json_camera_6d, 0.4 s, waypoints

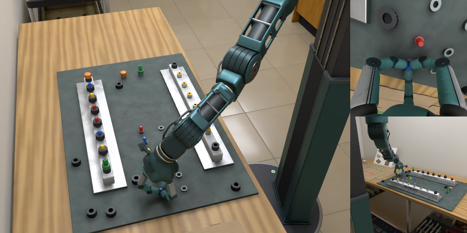R -40 222 1149, 0 75 66, 99 -7 9, 8, tips 0 -13 136, 10 6 136, -11 6 136. Base. Camera 1804, 0 -75 -66
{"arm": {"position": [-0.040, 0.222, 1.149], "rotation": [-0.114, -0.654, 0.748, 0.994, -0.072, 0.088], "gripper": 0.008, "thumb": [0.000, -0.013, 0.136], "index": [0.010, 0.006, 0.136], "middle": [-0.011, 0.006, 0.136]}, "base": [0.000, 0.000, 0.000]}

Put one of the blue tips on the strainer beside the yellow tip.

{"arm": {"position": [-0.035, 0.185, 1.134], "rotation": [-0.114, -0.654, 0.748, 0.994, -0.072, 0.088], "gripper": 0.000, "thumb": [0.000, -0.011, 0.135], "index": [0.006, 0.004, 0.134], "middle": [-0.008, 0.004, 0.134]}, "base": [0.000, 0.000, 0.000]}
